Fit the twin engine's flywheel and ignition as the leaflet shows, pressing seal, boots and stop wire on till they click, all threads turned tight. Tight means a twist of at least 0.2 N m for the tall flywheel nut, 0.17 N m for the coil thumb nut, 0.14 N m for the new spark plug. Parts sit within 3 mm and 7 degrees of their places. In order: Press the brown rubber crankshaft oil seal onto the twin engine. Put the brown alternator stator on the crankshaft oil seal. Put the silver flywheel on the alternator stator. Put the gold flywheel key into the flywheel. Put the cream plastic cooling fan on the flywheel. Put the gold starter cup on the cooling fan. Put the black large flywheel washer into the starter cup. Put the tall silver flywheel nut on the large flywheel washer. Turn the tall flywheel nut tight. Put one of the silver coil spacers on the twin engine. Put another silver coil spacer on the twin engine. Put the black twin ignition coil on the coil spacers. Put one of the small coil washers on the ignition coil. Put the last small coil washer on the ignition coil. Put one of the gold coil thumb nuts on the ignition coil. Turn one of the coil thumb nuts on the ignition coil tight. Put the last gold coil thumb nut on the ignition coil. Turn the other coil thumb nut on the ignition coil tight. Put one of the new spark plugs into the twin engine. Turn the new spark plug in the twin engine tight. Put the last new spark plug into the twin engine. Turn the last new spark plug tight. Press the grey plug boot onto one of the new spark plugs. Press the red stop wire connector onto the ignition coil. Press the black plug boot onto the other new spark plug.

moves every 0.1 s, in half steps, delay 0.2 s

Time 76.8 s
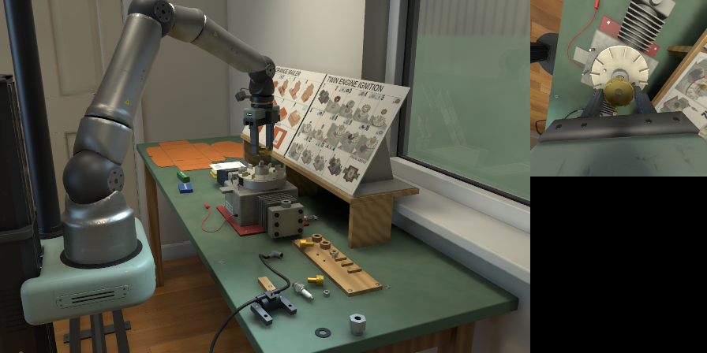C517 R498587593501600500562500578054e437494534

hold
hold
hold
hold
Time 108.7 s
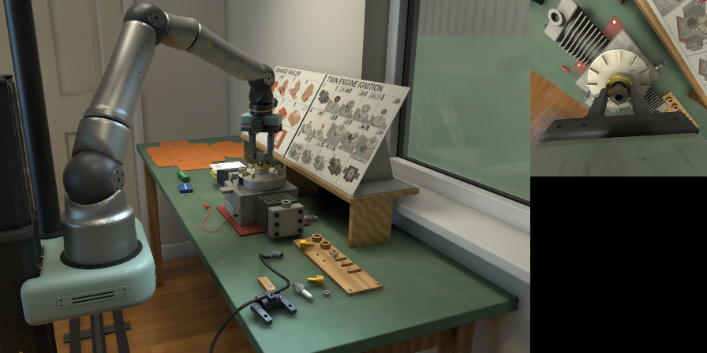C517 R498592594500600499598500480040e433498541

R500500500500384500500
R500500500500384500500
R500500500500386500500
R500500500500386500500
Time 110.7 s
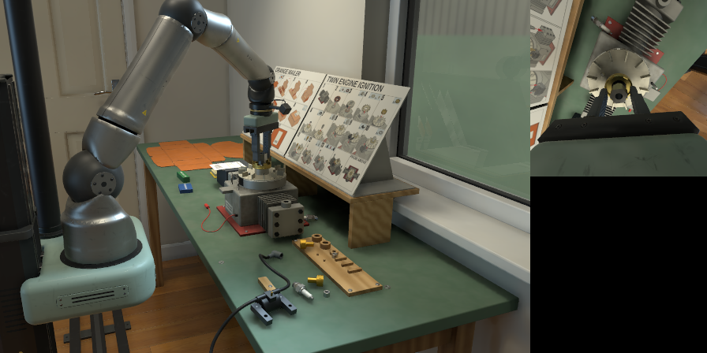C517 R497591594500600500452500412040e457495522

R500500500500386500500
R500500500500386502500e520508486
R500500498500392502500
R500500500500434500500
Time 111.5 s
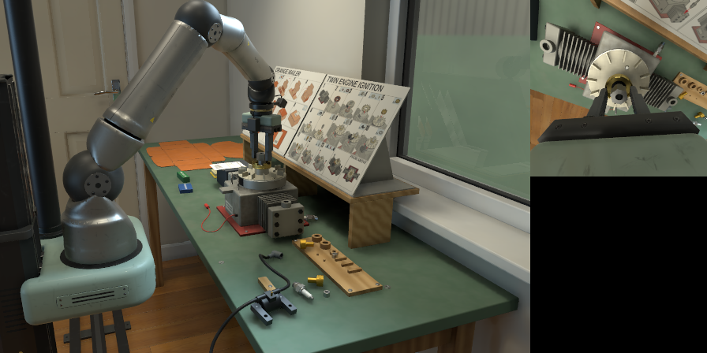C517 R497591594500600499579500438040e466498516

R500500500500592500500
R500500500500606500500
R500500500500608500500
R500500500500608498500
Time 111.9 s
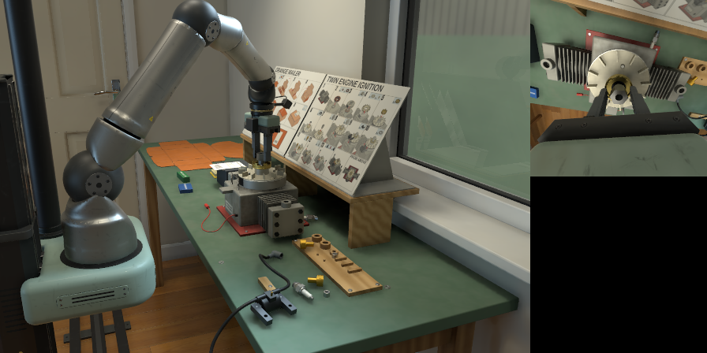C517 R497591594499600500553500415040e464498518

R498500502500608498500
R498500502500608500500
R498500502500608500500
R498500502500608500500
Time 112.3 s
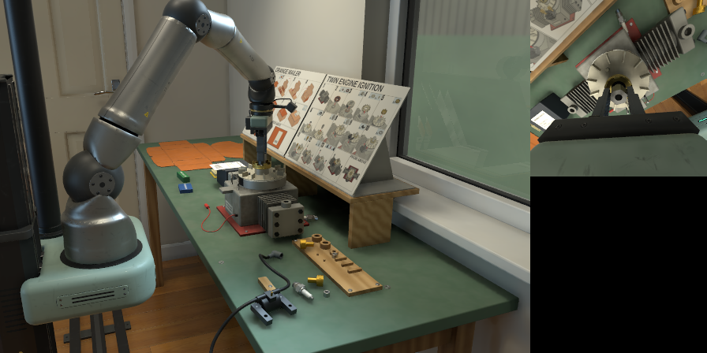C517 R498591593500600500474500403029e458496521

R500500502500606500500
R500500502500606500500
R500500502500608500500
R500500504500608500500
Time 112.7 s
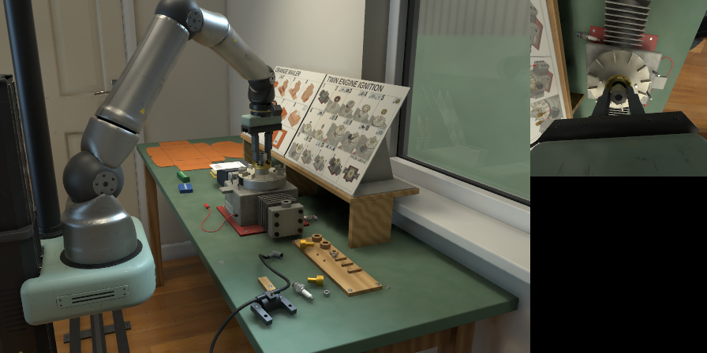C517 R498592593500600500412500453029e454495524

R500500504500608500500
R500500504500608500500
R500500502502608500500
R500500500500608500500
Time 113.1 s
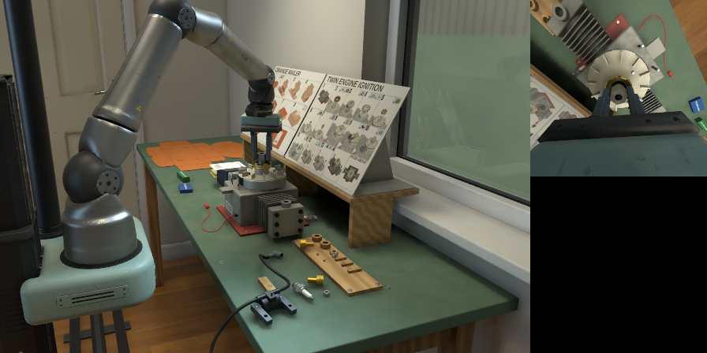C517 R497592593500600500406500533029e449494527

R498500500500608500500
R498500500500608500500
R498500500500606500500e474502522
R498500500500606500500
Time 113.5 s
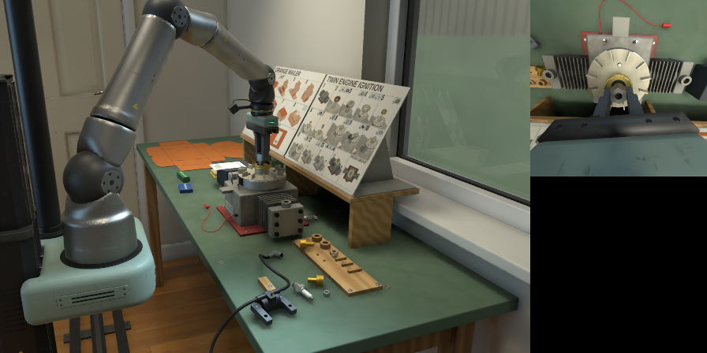C517 R498592594500600500461500592026e445494530

R498500502500608500500
R498500502500608500500
R498500502500608500500
R498500502500608500500
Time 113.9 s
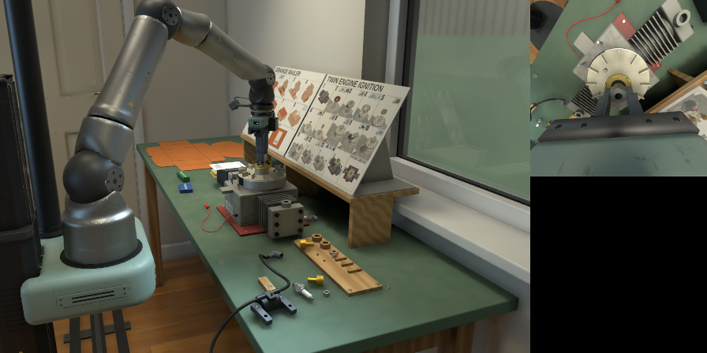C517 R498592593500600500540500592026e440495534

R498500504500608500500
R498500504500608500500
R498500504500606500500
R500500504500606500500
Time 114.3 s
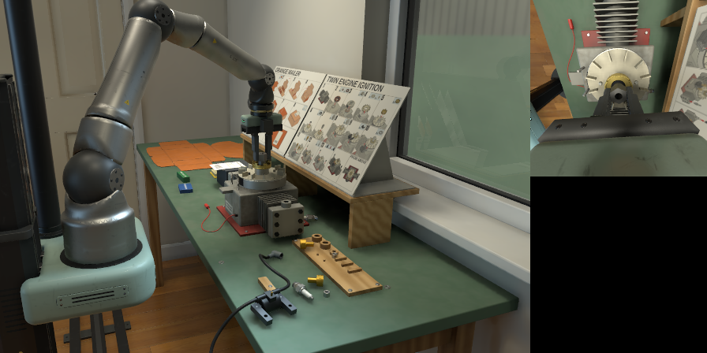C517 R498592593500600500595500532026e436496538

R500500504500600500500
R500500504500562500500
R500500504500522500500
hold
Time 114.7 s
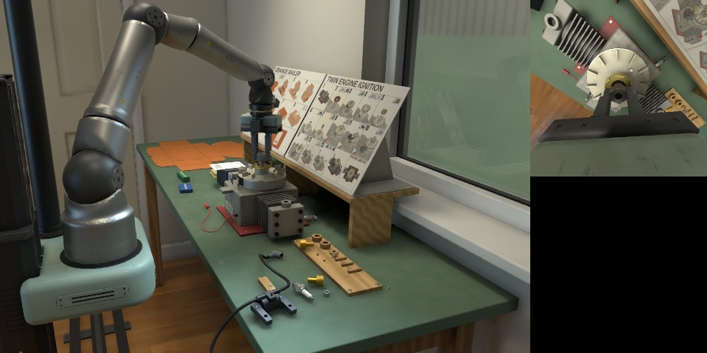C517 R497592593500600500589500455026e431498542

hold
R500500500500500500500
hold
hold
hold
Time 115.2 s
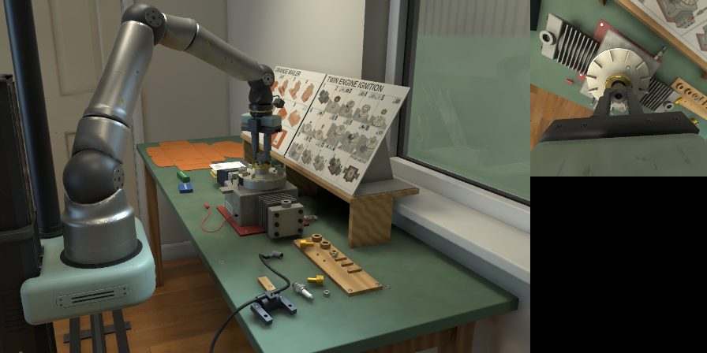C517 R497592593500600500584500446026e431498543

R500500502500448500514
R502500504500400500500
R502500504500384500500
R500500500500384500500
R500500498500384500500
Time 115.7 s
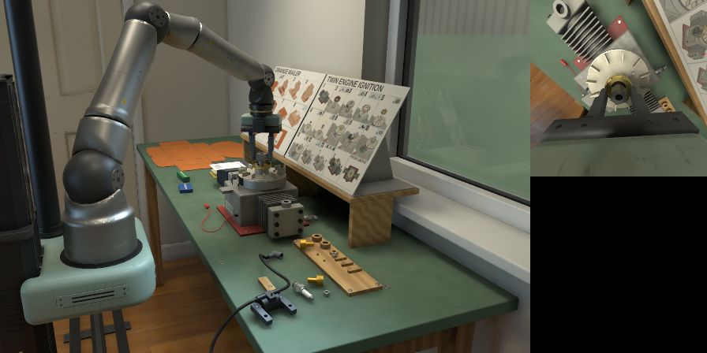C517 R498592594500600500600500491040e433497541

R500500500500384500500
R500500500500384500500
R500500500500386500500
R500500500498386500500
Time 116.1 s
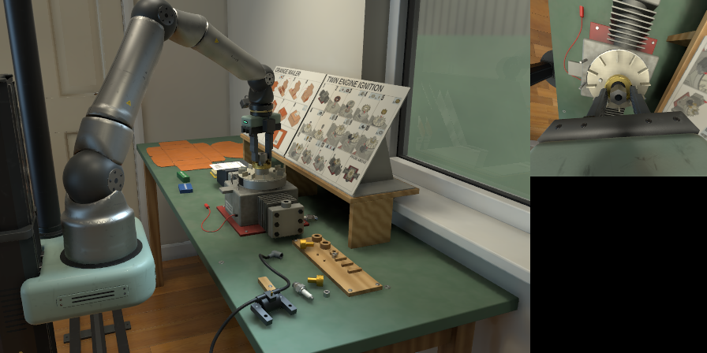C517 R497592594501600500570500571040e438495536

R500500500500384500500
R500500500500384500500
R502498500500384500500
R500500500500384500500
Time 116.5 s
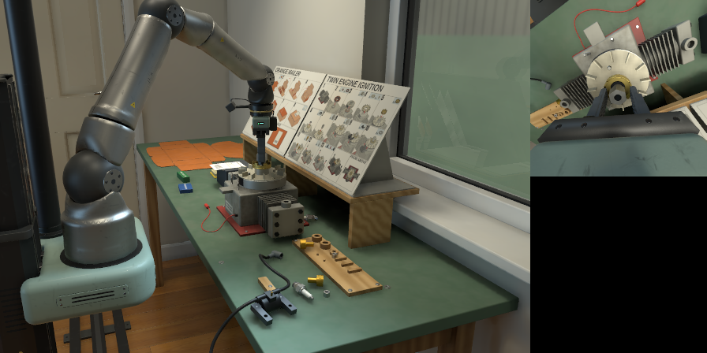C517 R497592594501600500489500599040e443495532

R500500500500386500500
R500500500500386500500
R500502500500384500500
R500502500500384500500
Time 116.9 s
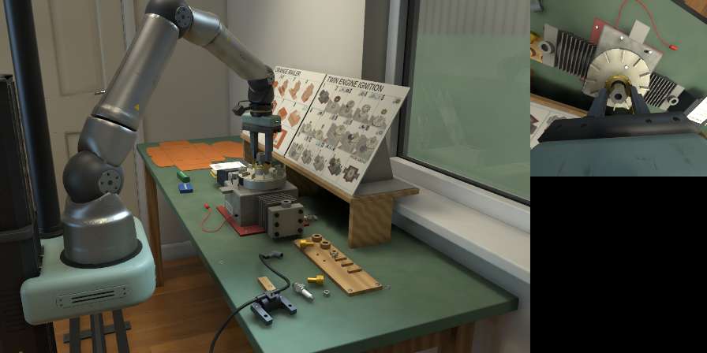C517 R497592594500600501417500555040e448494528

R500500500500384500500e516502490
R500500500500386500500
R498500500500386500500
R500500500500384500500
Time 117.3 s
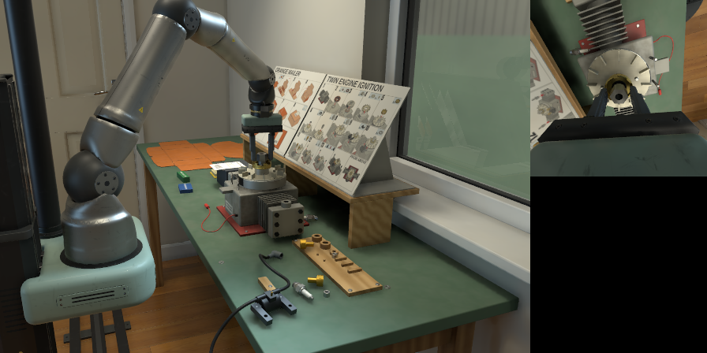C517 R497592594500600501405500470040e453495525

R500498500500384500500
R500500500500384500500
R500500500500384500500
R500500500500384500500
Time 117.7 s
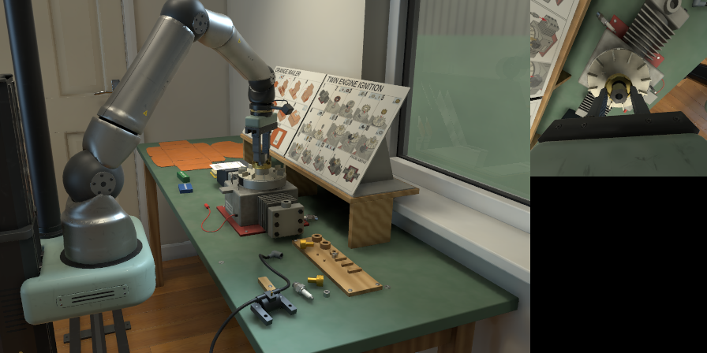C517 R497592594499600500462500407040e458495522

R500500500500386500500
R500500500500386500500
R502500500502392500500
R500500500502434500500
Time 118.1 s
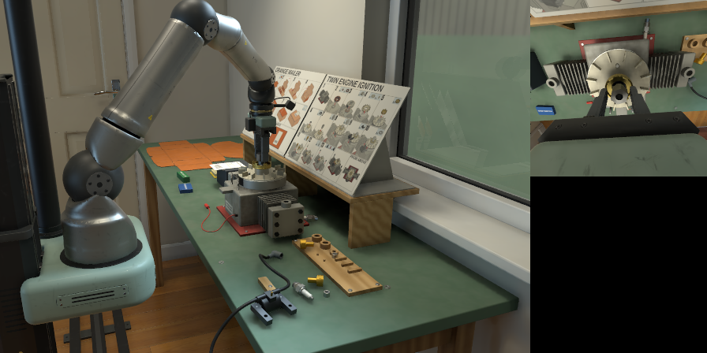C517 R497592594500600499547500412040e463497518

R500502498500478500500
hold
R500500500
R500500500500508500460
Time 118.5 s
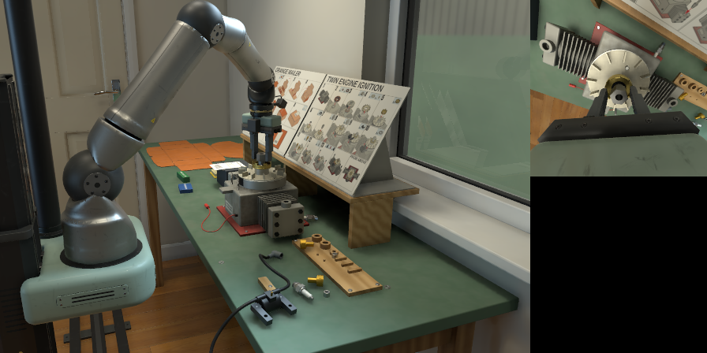C517 R497592594500600500579500438040e467499516

R500500500500546500500
R500500500500586500500
R500500502500604500500
R500500502500608500500
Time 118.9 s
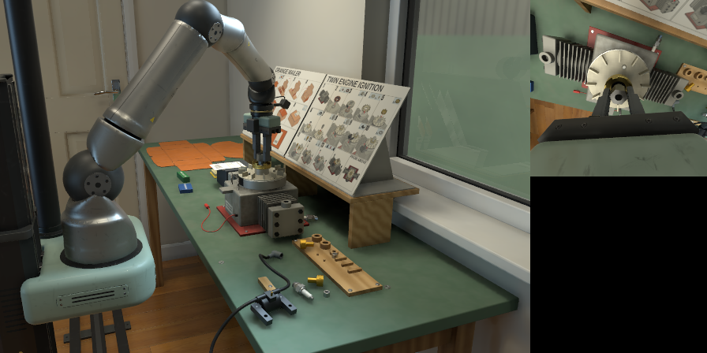C517 R498592594500600500562500421029e466498516

R500500502500608500500
R500500502500608500500
R500500502500608500500
R500500502500608500500
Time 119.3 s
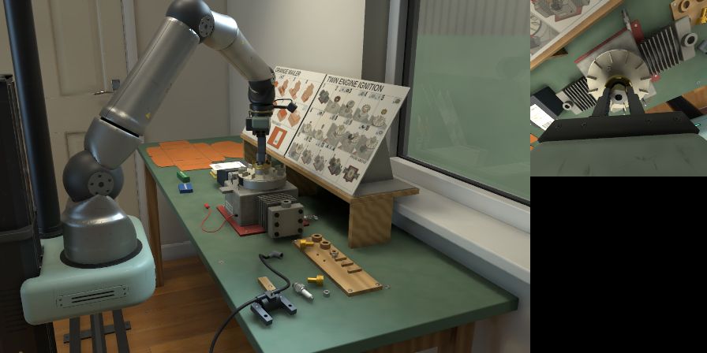C517 R498592593500600500485500401029e461496520

R500500502500608500500
R500500502500608500500
R500500502500608500500
R500500502500608500500
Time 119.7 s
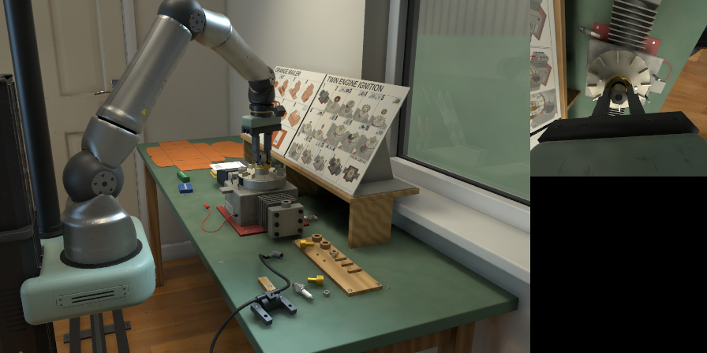C517 R498592593500600500417500445029e456495523

R500500502500608500500
R500500502500608500500
R500500502500608500500
R500500502500608500500e474500520
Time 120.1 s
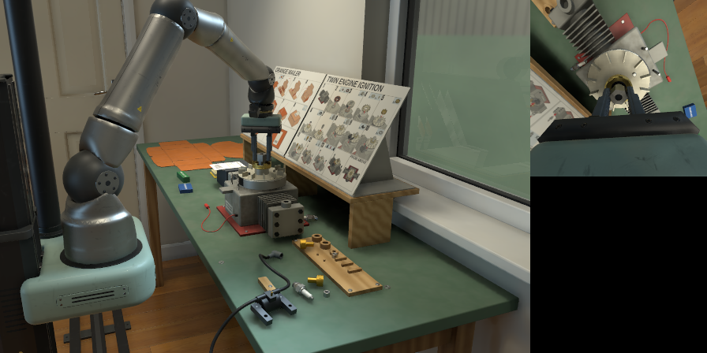C517 R497592593500600500403500523029e451494526

R500500502500608500500
R500500502500608500500
R500500502500606500500
R500500502500606500500
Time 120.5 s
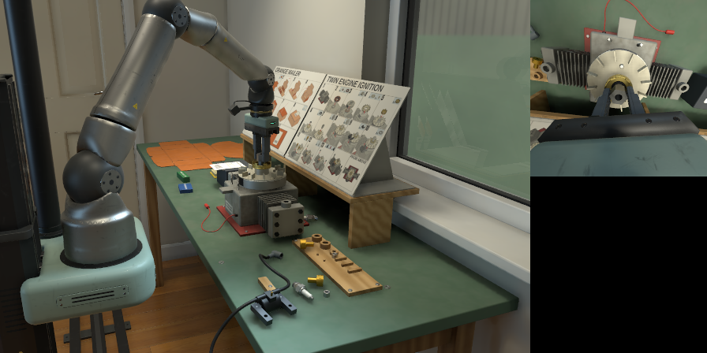C517 R497592593500600500451500587029e446494530

R500500502500608500500
R500500502500608500500
R500500502500608500500
R500500502500608500500
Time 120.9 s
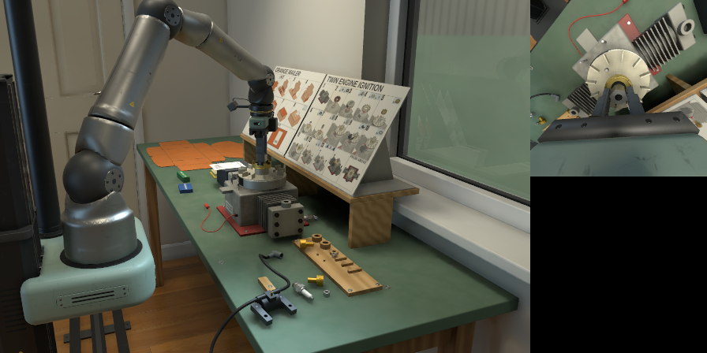C517 R497592593500600500531500595029e442495533

R500500502500608500500
R500500500500608500500
R500500500500608500500
R500500500500608500500
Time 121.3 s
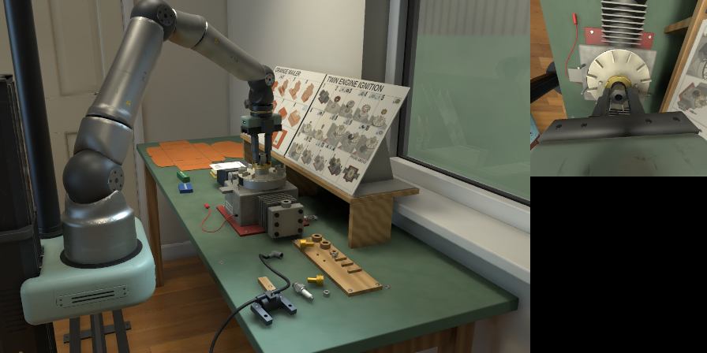C517 R497592594500600500591500542029e438496537

R500500500500608500500e474512526
R500500502500600500500
R500500502500562500500
hold
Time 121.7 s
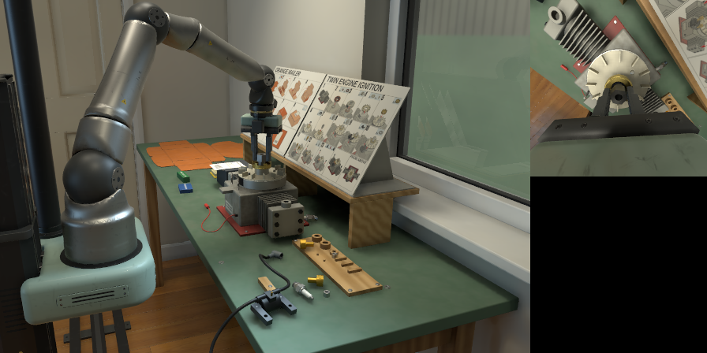C517 R498592594500600500593500463029e433498541

hold
hold
R500500500500450500511
R500500500500400500500
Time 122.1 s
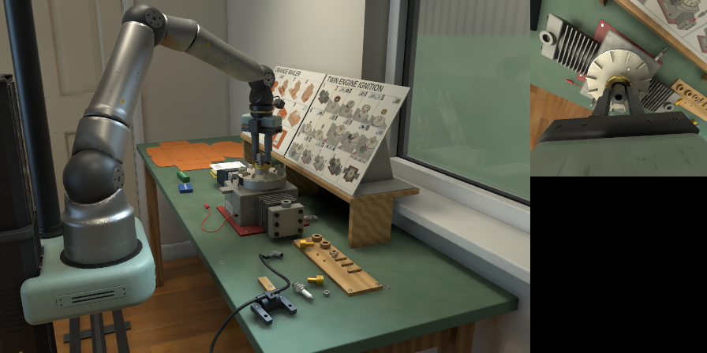C517 R498592594500600500584500446029e431499543

R500500500500384500500
R500498500500384500500
R500500500500384500500
R500500500500384500500
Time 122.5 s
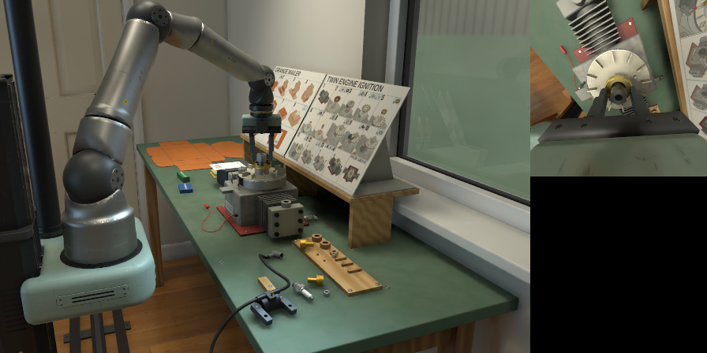C517 R497592594500600500599500513040e434497540

R500500500500384500500
R500500500500386500500
R500500500500386500500
R500500500500384500500
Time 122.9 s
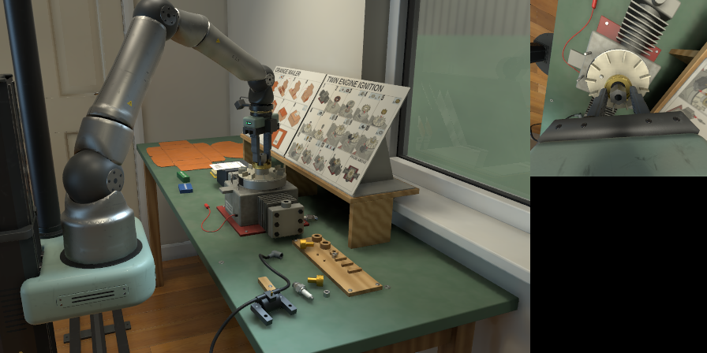C517 R498592594500600500552500585040e440495535

R500500500500384500500
R500500500500384500500
R500500500500384500500
R500500500500386500500
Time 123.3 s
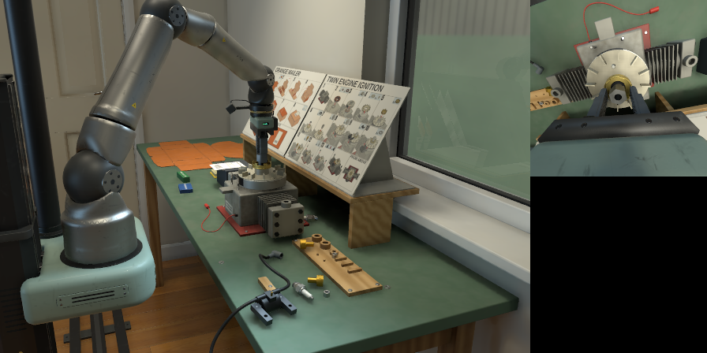C517 R497592594500600500468500595040e444494531

R500500500500386500500
R500500500500384500500
R500500500500384500500
R500500500500386500500
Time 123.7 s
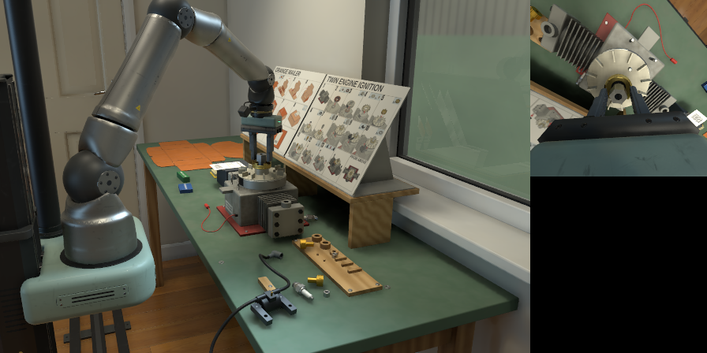C517 R497592594500600501406500535040e449494527

R500500500500386500500e516502490
R500500500500384500500
R498500500500384500500
R502500498500384500500
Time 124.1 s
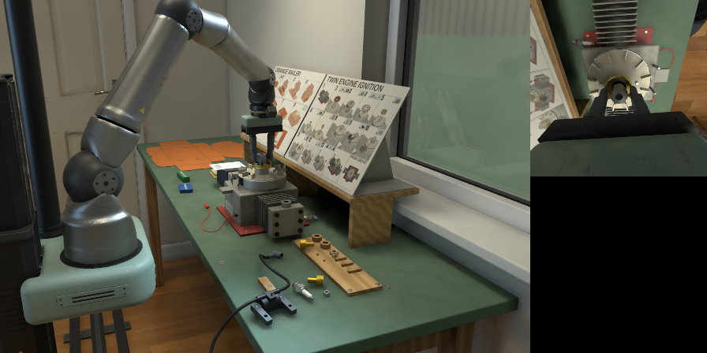C517 R497592594500600500413500450040e454495524

R500500500500384500500
R500500502500386500500
R500500500500386500500
R500500500500384500500
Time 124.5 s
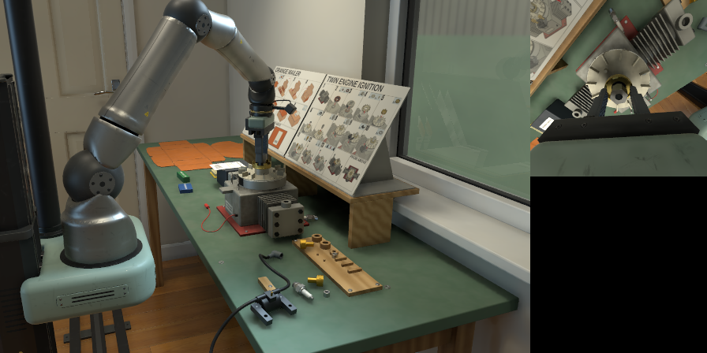C517 R497592594499600500484500401040e459496521

R500500500500384500500
R500500500500394500500
R500500500502434500500
hold
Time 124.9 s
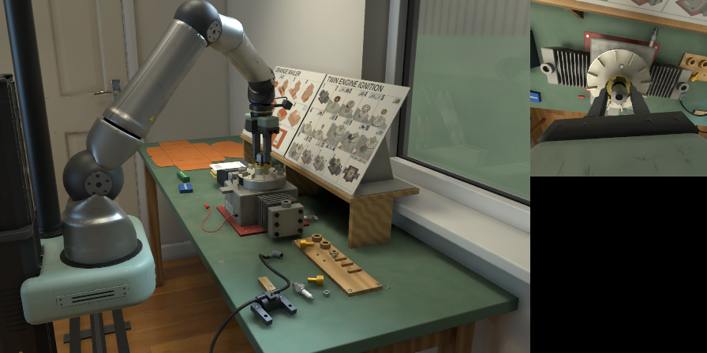C517 R497592594500600499565499424040e465498517

hold
R500500500500500500500
hold
hold
R500500500500546500460
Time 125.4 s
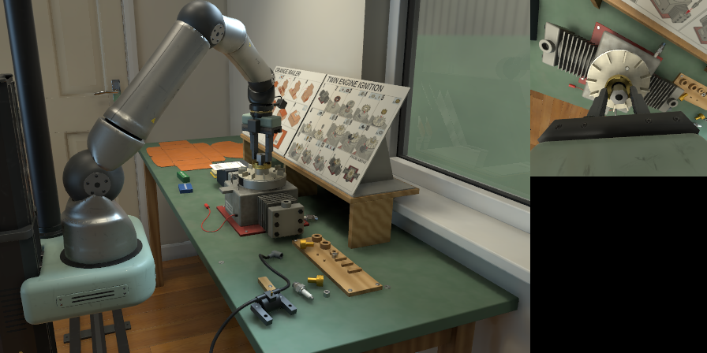C517 R497592594500600500579500439040e467499516

R500500500500592500500
R500500500500608500500
R498500500500608500500
R498500502500606500500
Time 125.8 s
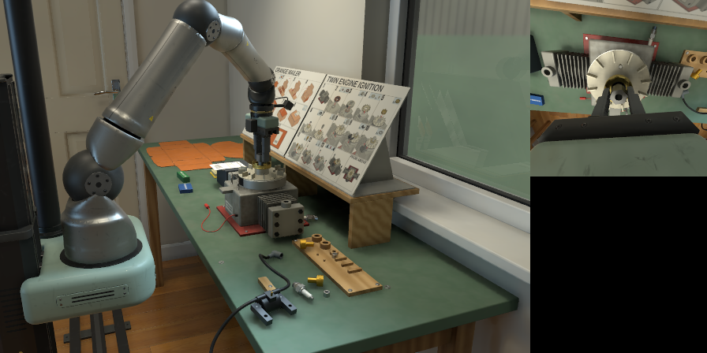C517 R498592594500600500545500410030e465498517

R498500502500608500500
R498500502500608500500
R500500502500608500500
R500500502500608500500
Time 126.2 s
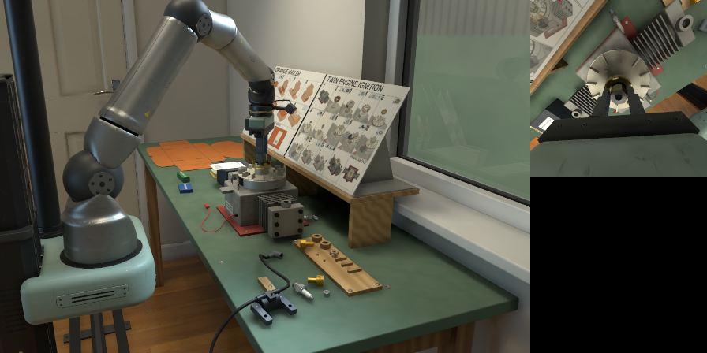C517 R498592593500600500464500407030e459496520

R500500502500608500500
R500500502500608500500
R500500502500608500500
R500500502500606500500
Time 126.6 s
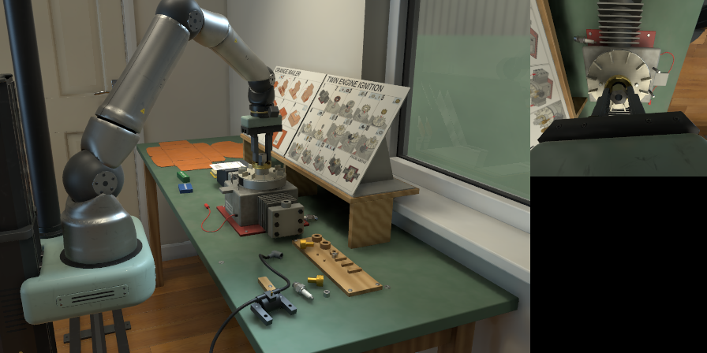C517 R498592593500600500407500463030e455495524

R500500502500606500500
R500500502500608500500e474500520
R500500502500608500500
R500500502500608500500
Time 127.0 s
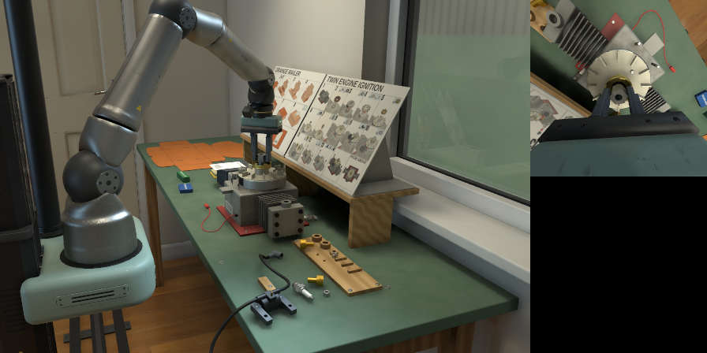C517 R497592593500600500409500542030e450494527

R500500502500608500500
R500500502500608500500
R502500502500608500500
R502500502500608500500
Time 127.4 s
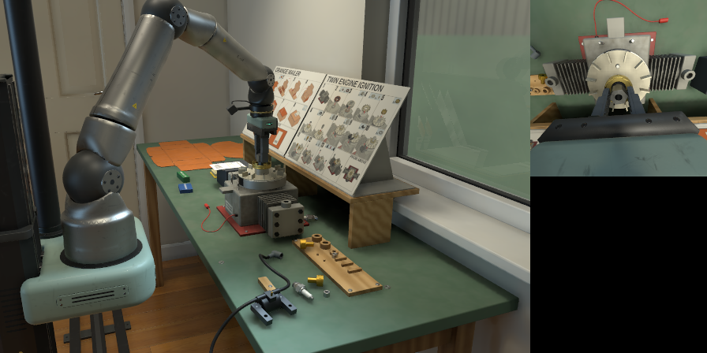C517 R497592593500600500470500595030e445494531

R502500502500608500500
R500500502500608500500
R500500502500608500500
R500500500498608500500
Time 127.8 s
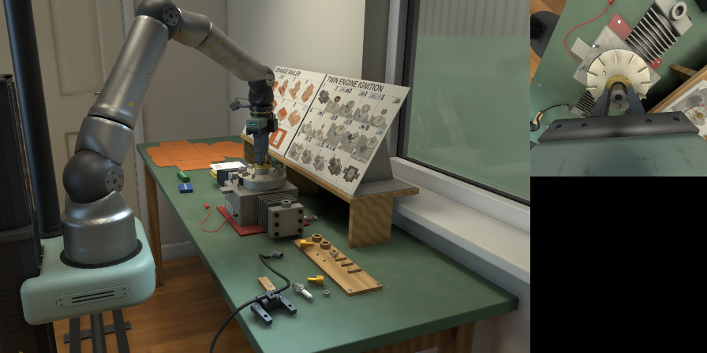C517 R497592593500600500549500587030e441495534

R500500500498608500500
R500500500500608500500
R500500500500490500500
hold
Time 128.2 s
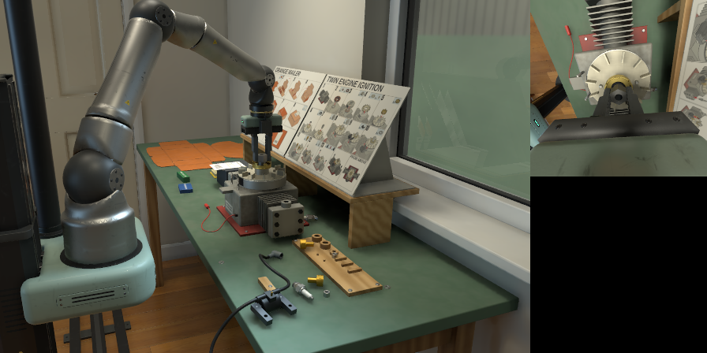C517 R497592594500600500597500524026e437496538

hold
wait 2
R500500500500504500500
R500500500500510500500
R500500500500512500500
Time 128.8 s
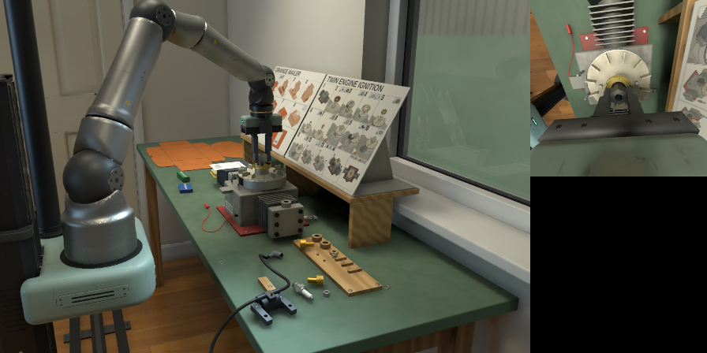C517 R497592594500600500593500536026e437496538

hold
hold
R500500500500506500514
hold
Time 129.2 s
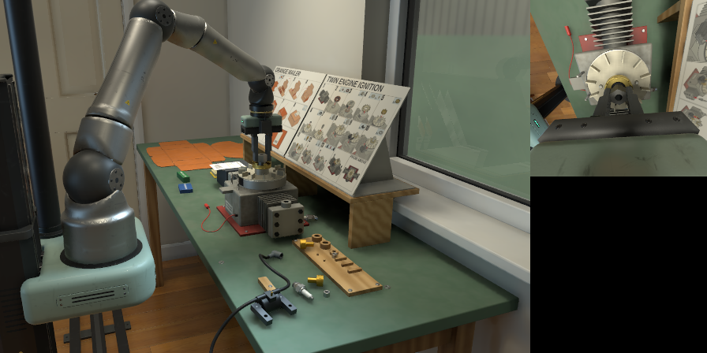C517 R497592594500600500594500533026e437496538

hold
hold
R500496500
R500476498
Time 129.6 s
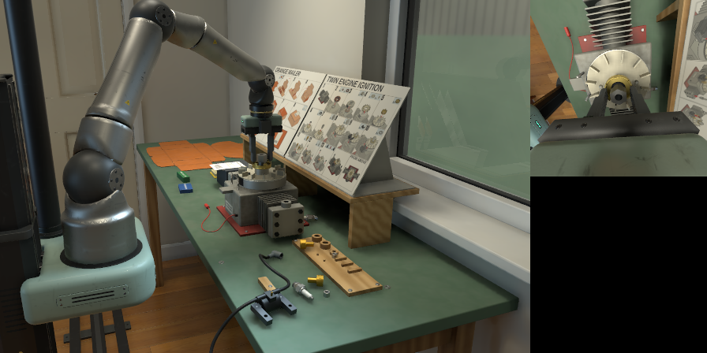C517 R497592594500600500595500531040e437496538

R502458492
R510466460500498500500
R522484426500494500500
R530496402500492500500
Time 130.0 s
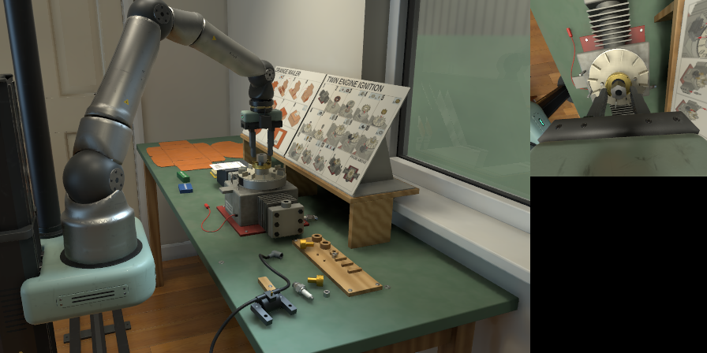C517 R498588593500600500595500531040e436495536

R532502392500490500500
R532508388500490500500
R532514390498492500500
R530526394498492500500
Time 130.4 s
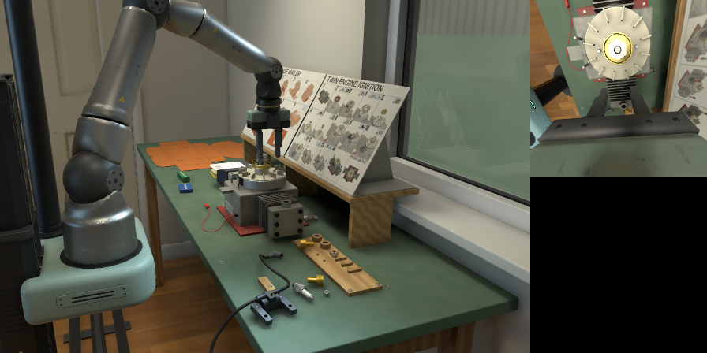C517 R504586573500600500593500536040e437489525

R530534394500490500500
R532538394500490500500
R532540396500492500500
R532542396498492500500
